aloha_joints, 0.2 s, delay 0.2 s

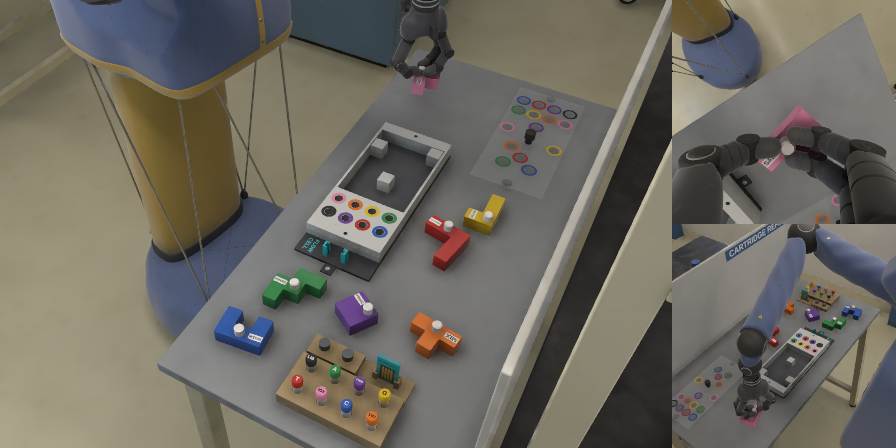R joints 108 -9 -103 113 -67 8 146, 461 284 934, 1 3 -100, 40 91 4, 4, tips 0 -14 157, 15 12 159, -15 12 159. Torso joints 673. Base. Camera 1201 -902 1916, -43 52 -74, 76 65 1
[1.884, -0.166, -1.799, 1.966, -1.175, 0.146, 2.548, 0.03, 0.000, -0.014, 0.157, 0.015, 0.012, 0.159, -0.015, 0.012, 0.159, 0.673, 0.000, 0.000, 0.000]

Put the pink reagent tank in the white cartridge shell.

[1.945, -0.076, -1.831, 2.009, -1.139, 0.199, 2.072, 0.00, 0.000, -0.007, 0.154, 0.015, 0.007, 0.157, -0.015, 0.006, 0.156, 0.673, 0.000, 0.000, 0.000]
